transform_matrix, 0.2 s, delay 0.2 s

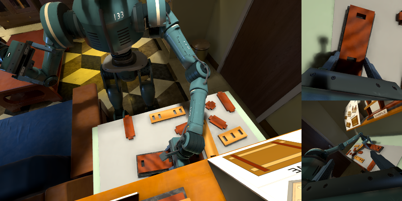R 304 -208 405, 30 93 -22, 84 -36 -41, 110. L 579 207 45, 2 -33 -94, -100 -6 0, 72. Base. Camera 710 155 705, -57 -1 -82, 8 99 -7
right matrix: 0.462 0.835 0.298 0.304 0.058 -0.364 0.929 -0.208 0.885 -0.412 -0.217 0.405; gripper: 0.110
left matrix: 0.052 -0.998 0.020 0.579 -0.942 -0.056 -0.331 0.207 0.331 -0.002 -0.944 0.045; gripper: 0.072
base: 0.000 0.000 0.000

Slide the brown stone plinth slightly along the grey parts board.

right matrix: 0.461 0.836 0.299 0.303 0.058 -0.364 0.930 -0.209 0.885 -0.411 -0.217 0.406
left matrix: 0.216 -0.972 0.088 0.567 -0.913 -0.233 -0.335 0.197 0.346 -0.008 -0.938 0.055; gripper: 0.062
